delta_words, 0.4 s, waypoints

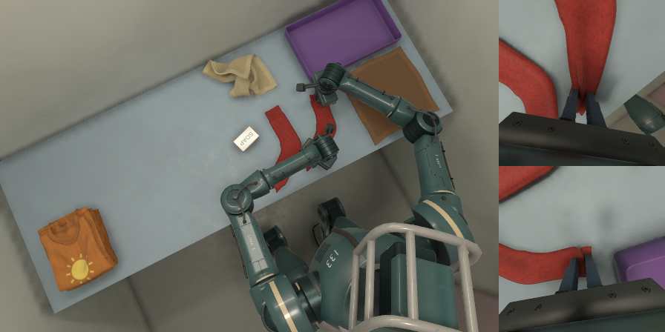R 251 1247 413, -1 100 1, -34 -1 94, 14. L 225 1247 193, -1 100 0, 81 1 -58, 16. Base. Camera 2061, 0 99 13, 100 0 0

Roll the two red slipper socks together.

R down 4 tipaway 0 close 5 L down 3 tipaway 0 close 6 B500500500
